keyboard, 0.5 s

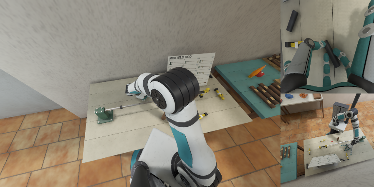R 54 714 459, 46 80 38, -61 60 -51, 30, tips 0 -21 147, 113 -37 129, 16 18 148, -16 17 148, -113 -37 129. Base. Camera 1563, 0 84 55, 100 0 0

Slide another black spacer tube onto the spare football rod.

> x24 thumb 0 8 -4 index -6 2 5 middle -5 -6 -4 ring 6 -6 -4 little 7 2 6
